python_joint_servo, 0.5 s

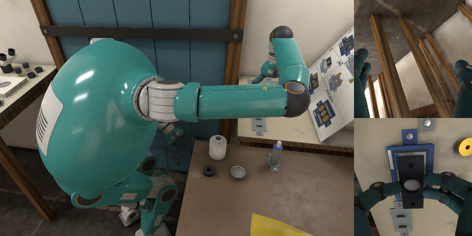R joints 109 68 -57 95 -88 100 -84, 569 -220 802, 1 1 -100, 71 -70 0, 28, tips 0 -24 129, 12 21 130, -12 21 131. L joints 22 25 -42 115 17 -47 -139, 310 -29 458, 32 -62 -72, 92 2 40, 126, tips 0 75 145, 12 -74 147, -12 -74 147. Torso joints 271. Base. Camera -152 -727 1353, 39 67 -63, 84 -53 -5
right.servo_j([1.901, 1.191, -1.002, 1.649, -1.542, 1.745, -1.465])
right.gripper.move(0.028)
right.move_thumb(0.000, -0.024, 0.129)
right.move_index(0.012, 0.021, 0.130)
right.move_middle(-0.012, 0.021, 0.131)
left.servo_j([0.392, 0.429, -0.728, 2.002, 0.291, -0.827, -2.417])
left.gripper.move(0.126)
left.move_thumb(0.000, 0.075, 0.145)
left.move_index(0.012, -0.074, 0.147)
left.move_middle(-0.012, -0.074, 0.147)
torso.move(0.271)
base.move(0.000, 0.000, 0.000)

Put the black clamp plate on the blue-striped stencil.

right.servo_j([1.882, 1.189, -1.007, 1.655, -1.554, 1.727, -1.479])
right.gripper.move(0.013)
right.move_thumb(0.000, -0.020, 0.127)
right.move_index(0.012, 0.018, 0.129)
right.move_middle(-0.012, 0.016, 0.129)
left.servo_j([0.392, 0.430, -0.728, 2.002, 0.292, -0.826, -2.417])
